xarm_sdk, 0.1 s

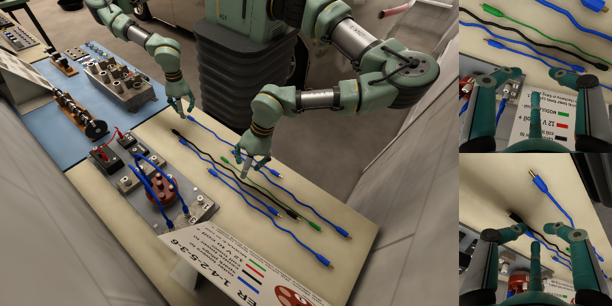R 354 -36 928, 1 12 -99, -30 95 11, 32, tips 0 -24 147, 21 12 146, -21 12 146. L 406 335 953, 24 -3 -97, -76 62 -20, 52, tips 0 34 147, 29 -17 147, -29 -17 147. Base. Camera 733 536 1535, -46 -39 -80, -66 75 2
right.set_servo_cartesian([354.2, -36.0, 928.0, 173.9, 2.8, -162.6])
right.set_gripper_position(192)
right.move_thumb(0.0, -24.3, 146.6)
right.move_index(20.7, 12.0, 146.2)
right.move_middle(-20.8, 12.1, 146.2)
left.set_servo_cartesian([405.9, 334.8, 953.1, -168.3, 7.3, -127.9])
left.set_gripper_position(308)
left.move_thumb(0.0, 33.7, 146.5)
left.move_index(29.3, -17.0, 146.5)
left.move_middle(-29.1, -17.0, 146.6)
base.move(0.0, 0.0, 0.0)

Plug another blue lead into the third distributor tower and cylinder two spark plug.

right.set_servo_cartesian([343.9, -43.0, 921.4, 176.3, 2.0, -157.5])
right.set_gripper_position(190)
right.move_index(20.7, 12.1, 146.2)
right.move_middle(-20.8, 12.3, 146.1)
left.set_servo_cartesian([373.4, 352.8, 944.8, -175.8, 6.9, -138.1])
left.move_thumb(0.0, 33.2, 146.2)
left.move_index(29.5, -17.0, 146.5)
left.move_middle(-28.6, -16.8, 146.8)
base.move(0.1, -0.2, 0.0)
